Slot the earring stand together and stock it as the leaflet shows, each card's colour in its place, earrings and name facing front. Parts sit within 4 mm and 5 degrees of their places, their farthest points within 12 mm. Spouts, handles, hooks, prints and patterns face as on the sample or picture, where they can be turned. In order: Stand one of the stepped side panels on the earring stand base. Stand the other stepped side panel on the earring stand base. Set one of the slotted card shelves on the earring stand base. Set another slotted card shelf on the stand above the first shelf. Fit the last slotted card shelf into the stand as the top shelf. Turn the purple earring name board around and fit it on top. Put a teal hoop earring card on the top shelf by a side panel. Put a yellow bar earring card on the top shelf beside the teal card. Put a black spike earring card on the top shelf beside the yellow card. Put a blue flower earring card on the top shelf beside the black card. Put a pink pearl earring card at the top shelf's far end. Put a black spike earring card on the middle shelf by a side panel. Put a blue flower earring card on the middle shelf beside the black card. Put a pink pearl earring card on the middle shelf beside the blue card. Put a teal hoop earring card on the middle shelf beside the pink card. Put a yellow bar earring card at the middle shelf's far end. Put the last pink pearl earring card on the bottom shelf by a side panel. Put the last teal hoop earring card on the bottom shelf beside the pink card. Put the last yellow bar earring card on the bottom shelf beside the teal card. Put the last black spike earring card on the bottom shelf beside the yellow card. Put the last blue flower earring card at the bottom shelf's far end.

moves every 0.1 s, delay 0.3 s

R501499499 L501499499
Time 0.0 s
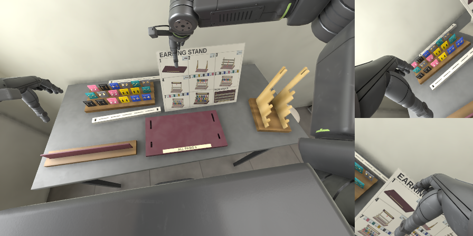C559 R498575361500600500486500599081t513490603i518589604m503590605r489590602l476588586e572519312 L412573305500600500514500401081t513510603i518411604m503410605r489410602l476412586e371550224

hold
Ri501500500r500491501l500498501
Rm501500500r500464495l502480506
Ri502500500m502500500r502447472l505455497
Rr502458456l506449473
Rr502482464l503470461
Rl501491470
Rl500500489
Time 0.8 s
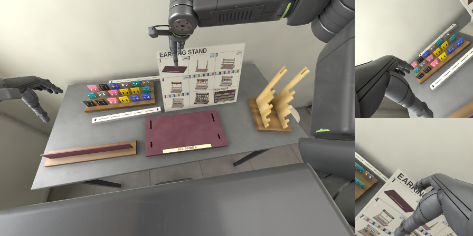C559 R498575361500600500486500599081t513490603i519589604m504590605r490551595l479564591e572519312 L412573305500600500514500401081t513510603i518411604m503410605r489410602l476412586e371550224

Rr500501496l501500496
L499495499502500500500
Rr500500498 L495489500505500501500e500505496
L487478502509500502500e500507491
